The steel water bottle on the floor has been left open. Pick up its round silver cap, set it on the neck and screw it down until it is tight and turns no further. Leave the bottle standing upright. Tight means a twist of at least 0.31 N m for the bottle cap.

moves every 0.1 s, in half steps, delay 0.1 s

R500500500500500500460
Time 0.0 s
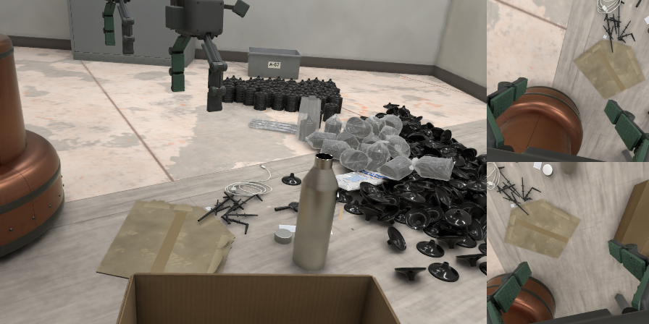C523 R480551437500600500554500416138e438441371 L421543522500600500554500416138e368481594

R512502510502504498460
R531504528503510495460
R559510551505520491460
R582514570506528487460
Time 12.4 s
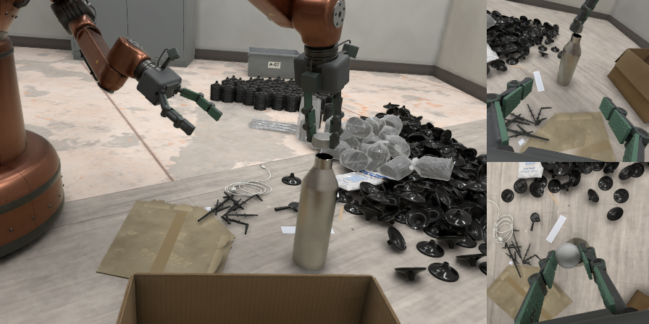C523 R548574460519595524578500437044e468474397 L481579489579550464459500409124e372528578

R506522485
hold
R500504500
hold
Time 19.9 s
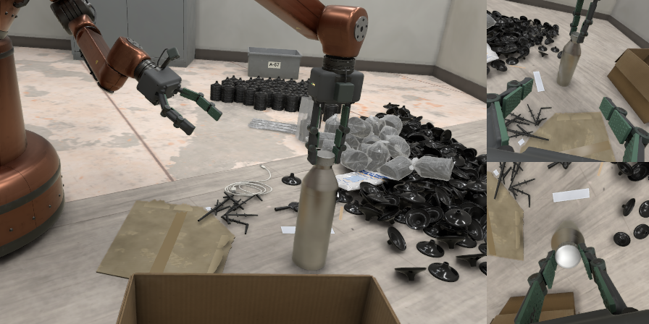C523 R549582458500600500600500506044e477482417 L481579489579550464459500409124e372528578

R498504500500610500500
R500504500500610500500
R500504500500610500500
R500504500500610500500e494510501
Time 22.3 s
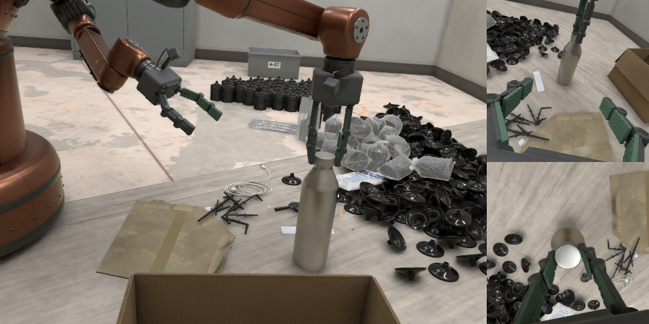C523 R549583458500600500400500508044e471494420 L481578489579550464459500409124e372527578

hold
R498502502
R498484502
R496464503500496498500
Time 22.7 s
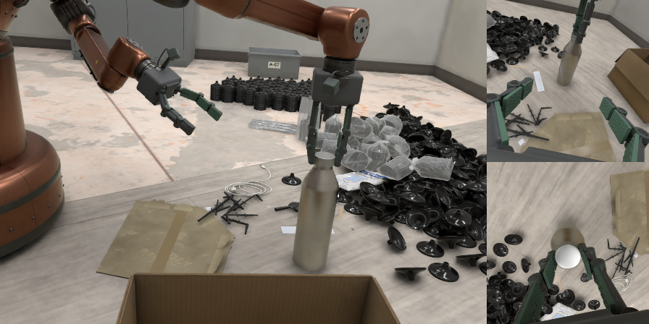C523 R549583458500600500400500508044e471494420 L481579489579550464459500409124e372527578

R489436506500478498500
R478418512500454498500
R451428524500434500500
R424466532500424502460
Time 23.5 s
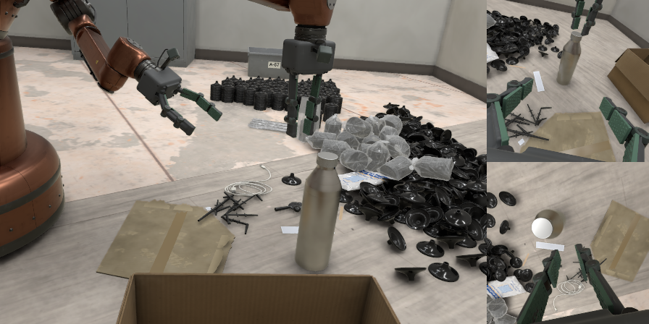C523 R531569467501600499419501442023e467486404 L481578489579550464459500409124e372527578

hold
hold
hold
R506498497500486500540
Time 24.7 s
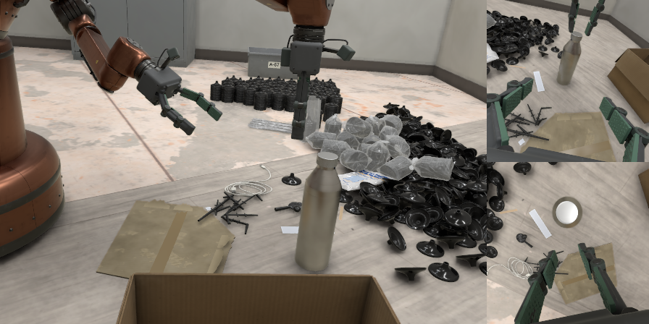C523 R536570464501600500496500400052e471480406 L481579489579550464459500409124e372527578

R541500479500410500500
R542500481500412500500
R542502481500414500500
R538502484498422500500
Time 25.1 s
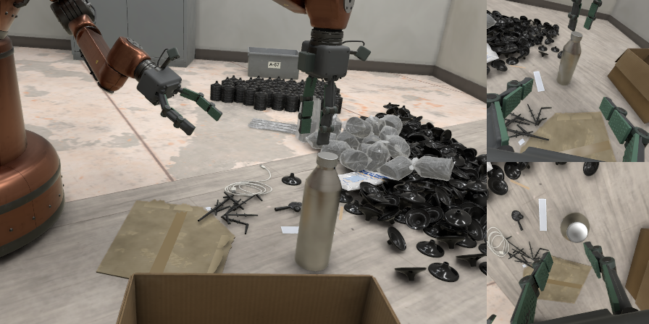C523 R544570460500600501550500414064e474479410 L481579489579550464459500409124e372527578

R532500487498432498500
R525498490500446498500
R517498491500460498500
R509498494500478500500
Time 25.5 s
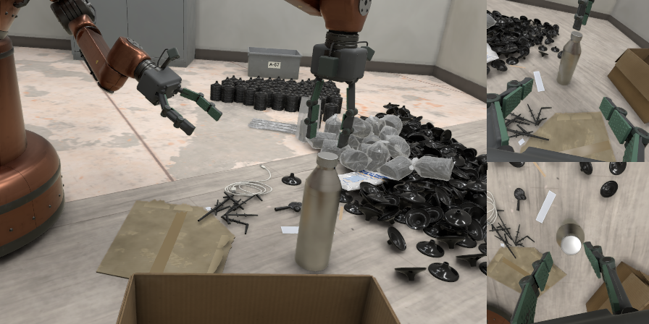C523 R550570458500600500581500441064e476478413 L481579489579550464459500409124e372527578

R504500497
hold
hold
hold
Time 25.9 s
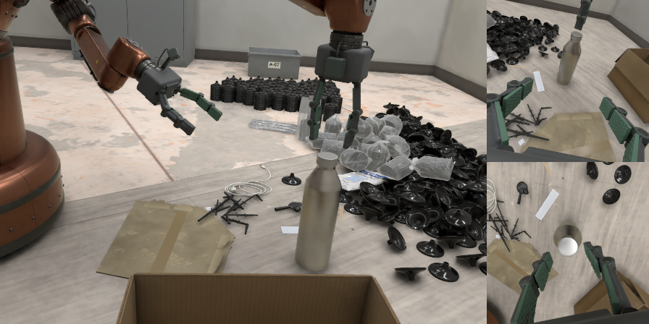C523 R551570457500600500585500447064e477478414 L481579489579550464459500409124e372527578

R498514502
R498528500
R498540500e500516514
R500540500
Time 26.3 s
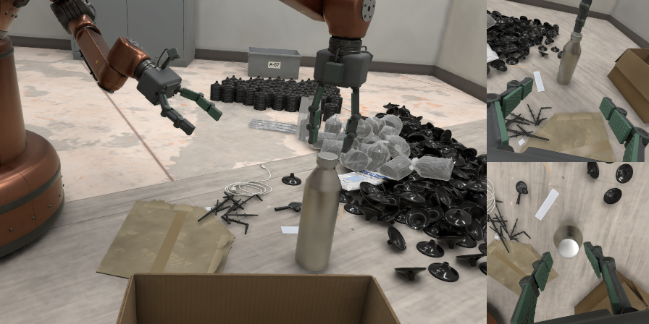C523 R550575457500600500585500447064e477480415 L481579489579550464459500409124e372528578

R500534500500500498500
R500532502
R500524500
R500516500
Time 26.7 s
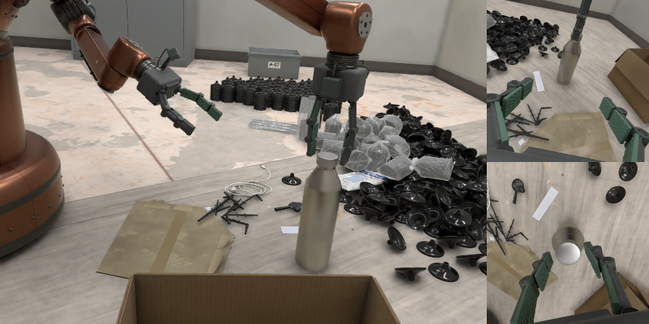C523 R551581457500600500585500447064e476483418 L481579489579550464459500409124e372527578

R500508500
hold
hold
R500498500500500500460
R498498500500500500460
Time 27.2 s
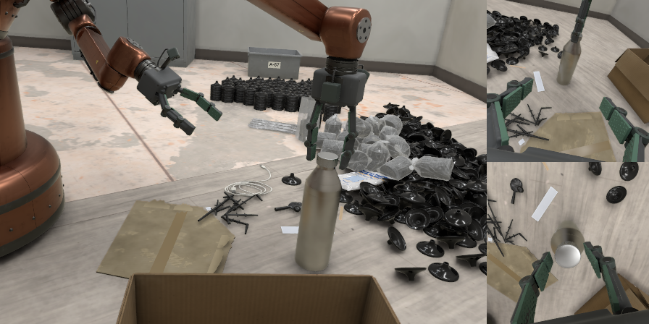C523 R551582457500600500585500447064e476484418 L481579489579550464459500409124e372527578

R498498500500500500460
R500498500500500500460
R500498500500500500460
R500498500500500500460
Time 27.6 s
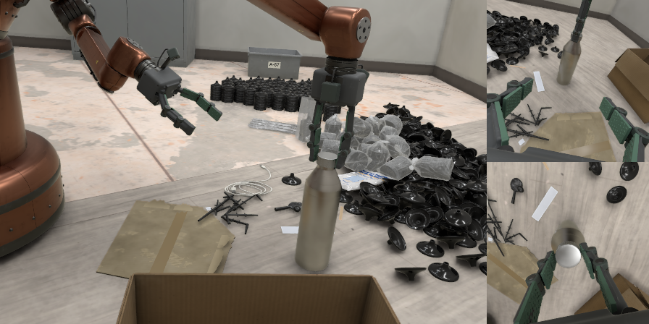C523 R551582457500600500585500447045e476484418 L481579489579550464459500409124e372527578

R500498500500500500490
R500498500500500500490
R500498500500500500490
hold
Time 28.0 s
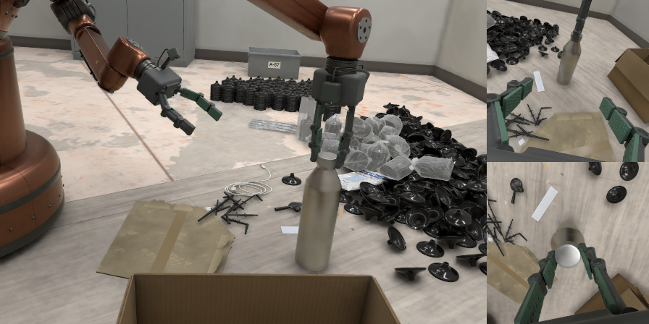C523 R551582457500600500585500447044e476484418 L481579489579550464459500409124e372527578

hold
hold
hold
R500494500
R500490500
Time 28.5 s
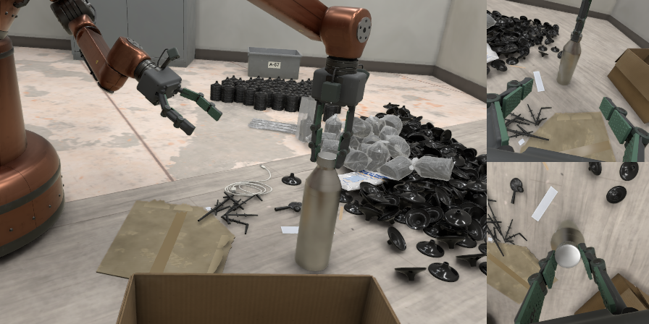C523 R551582457500600500585500447043e476484418 L481579489579550464459500409124e372527578

R500482500
R500474500
R500466502
R500464502
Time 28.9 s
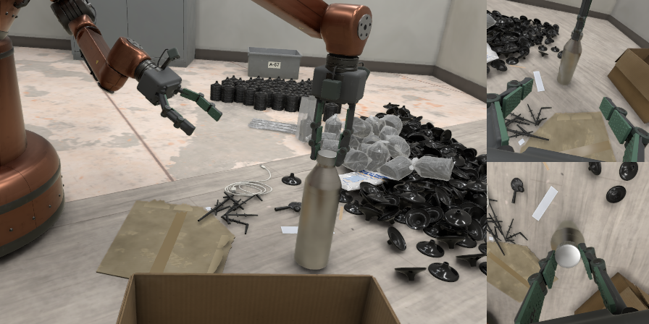C523 R550580457500600500585500447043e476483417 L481579489579550464459500409124e372527578

R500462500
R500470500
R500480500
hold
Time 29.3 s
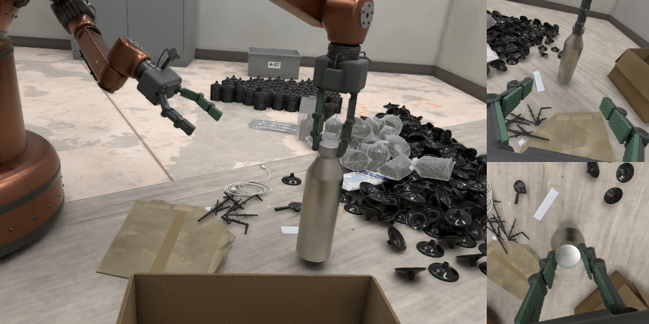C523 R550576457500600500585500447043e477480415 L481579489579550464459500409124e372527578

hold
hold
hold
hold
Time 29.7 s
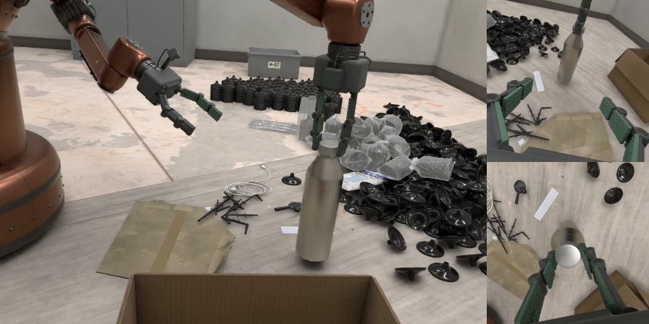C523 R551576457500600500585500447043e477480415 L481579489579550464459500409124e372527578

R490486504500500498500
R479480509
R462470516
R451466520
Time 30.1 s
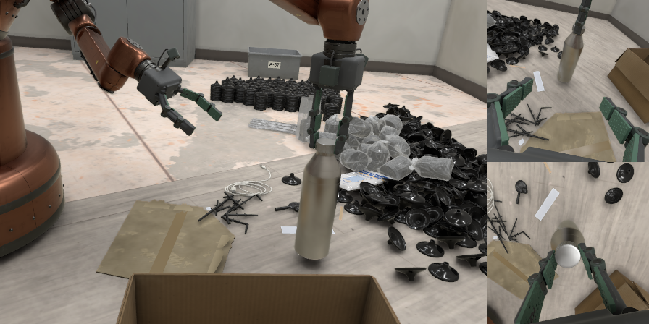C523 R547573459501600500585499447043e475479412 L481579489579550464459500409124e372527578

R436464528
R424464534
R413472540
R405482541e487484472
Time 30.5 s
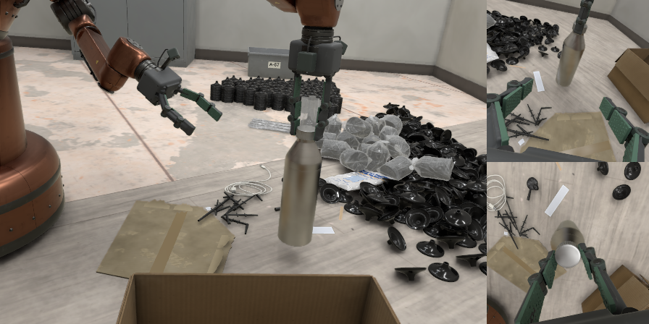C523 R534568465502600500585498447043e473475405 L481579489579550464459500409124e372527578

R401490542e488490478
R402492544e489496483
R403492542e490504487
R409492539e493506491
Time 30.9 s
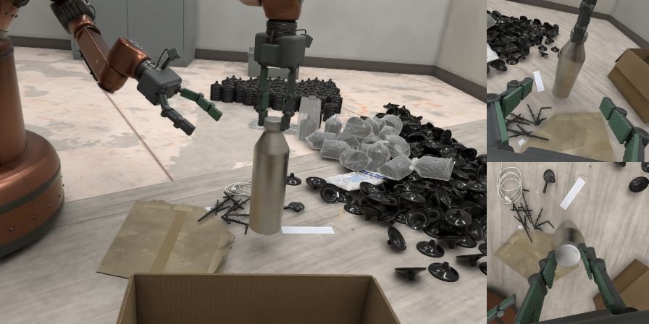C523 R516568473501600500585499447043e470475401 L481579489579550464459500409124e372527578

R422492535e493508495
R434492531e496508499
R449492522e496508501
R460494516e498508502
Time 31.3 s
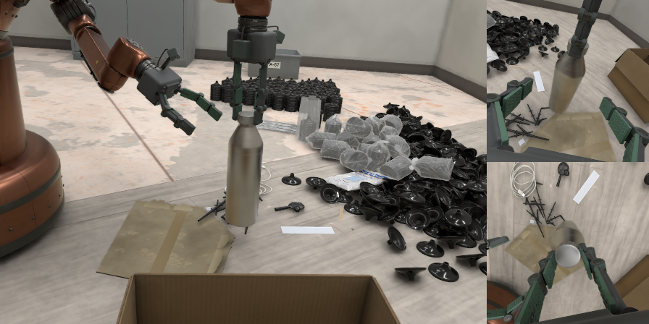C523 R503567479501600500585499447043e469477400 L481579489579550464459500409124e372527578

R477496510e500504502
Re500502502
hold
hold
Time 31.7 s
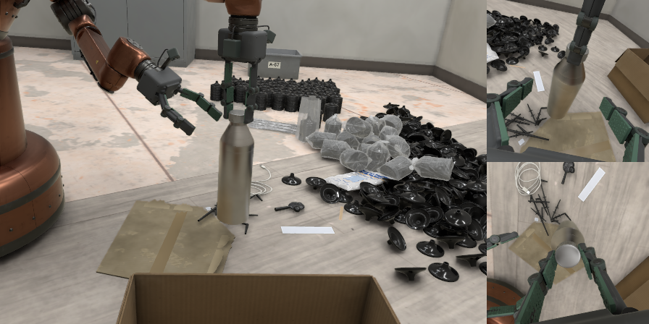C523 R501568480501600500585499447043e468477400 L481579489579550464459500409124e372527578

hold
hold
hold
R500492500 L515506492
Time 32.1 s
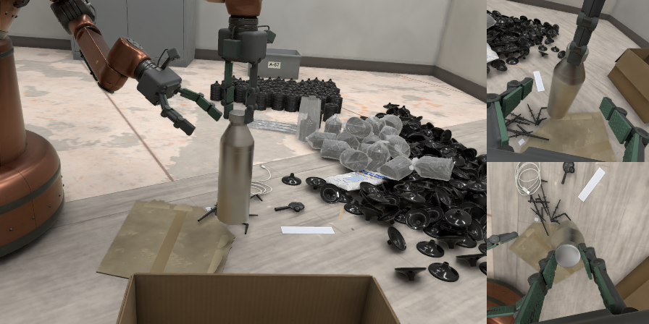C523 R501568480501600500585499447043e468478400 L481579489579550464459500409124e372527578

L534518484
L557530475
L568540471500500498478
L568540469
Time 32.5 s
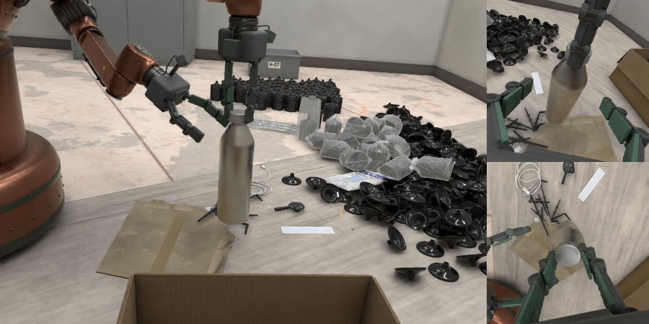C523 R501568480501600500585499447043e468477400 L490584485579550464458500409124e376527567

L560538472e530488408
L547528478e528486423
L536520484e520486436
L519514491e510492460
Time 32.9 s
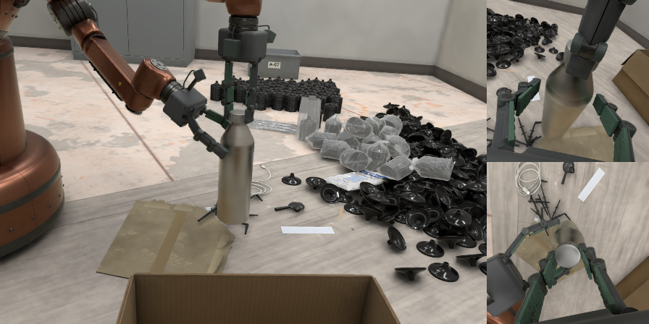C523 R501568480501600500585499447043e468477400 L499590481579549464458500409102e381525552

Le503496481
L500500500
L498496498500500500460
L498498500500500500460
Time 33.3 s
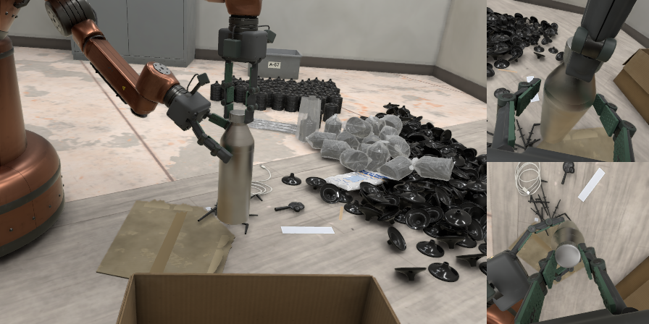C523 R501568480501600500585499447043e468477400 L500591480579550464459500409102e381525550

L500498500500500500460
L500498500500500500460
L500496498500500500460
L500498500500500500460
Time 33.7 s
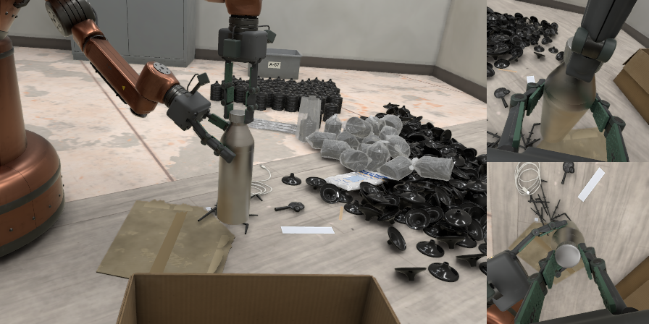C523 R501568480501600500585499447043e468477400 L500591480579550464459500409082e381525550

L500498500500500500490
L500498500500500500490
L500498500500500500490
hold
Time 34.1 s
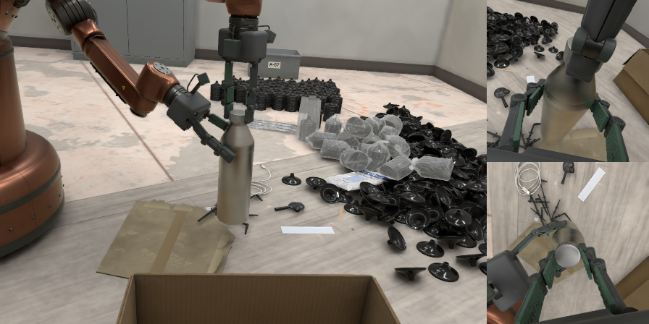C523 R501568480501600500585499447043e468477400 L500591480579550464459500409082e381525550

hold
hold
hold
hold
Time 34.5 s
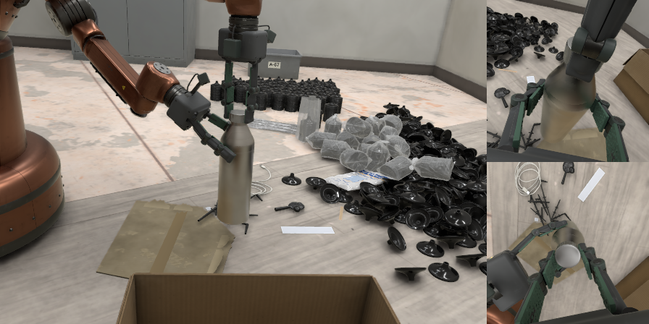C523 R501568480501600500585499447043e468477400 L500591480579550464459500409082e381525550

L500496498
hold
hold
hold
